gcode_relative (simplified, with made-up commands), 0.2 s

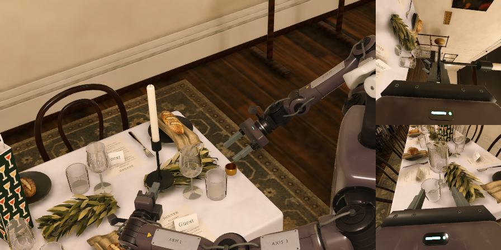R 481 -359 147, 71 50 -50, 58 -82 0, 68. L 650 -37 247, -2 -100 -1, 0 -1 100, 6. Camera 167 1228 1540, 22 -75 -62, -97 -24 -5

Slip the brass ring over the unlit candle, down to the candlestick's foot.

T1 G91 G1 X-2.4 Y-28.5 Z-34.6 A0.1 B0.0 C-2.1 S67.7
T2 G91 G1 X0.0 Y0.0 Z0.0 A0.0 B0.0 C0.0 S0.3
